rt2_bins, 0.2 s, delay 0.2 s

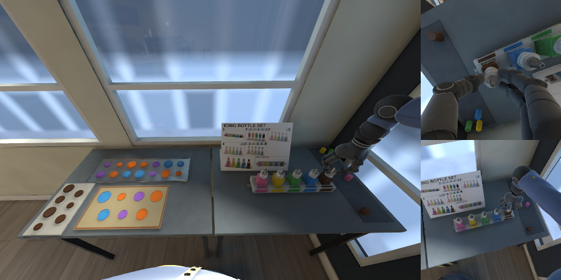R 705 -502 929, -1 2 -100, 21 98 2, 24, tips 0 -23 176, 15 23 177, -15 23 177. Base. Camera 137 11 1527, 73 17 -66, 23 -97 -1

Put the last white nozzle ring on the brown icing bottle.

0 127 129 128 128 127 55 240 128 128 128 128 128 128 128 128 128 128 128 128
